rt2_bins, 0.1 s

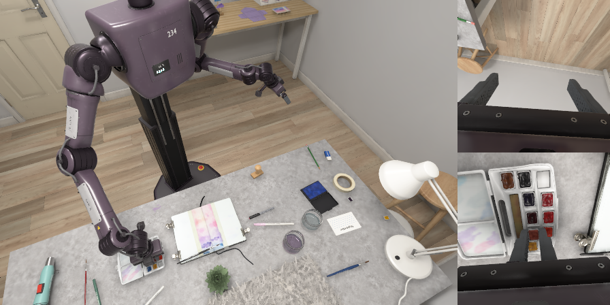R 412 -433 777, 0 0 -100, 40 92 0, 16. L 306 517 979, 22 52 -82, -94 34 -4, 110. Base. Camera 802 -387 1776, -43 43 -79, 72 69 -1

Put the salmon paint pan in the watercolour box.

0 128 128 128 128 128 128 182 128 128 128 128 128 128 0 128 128 128
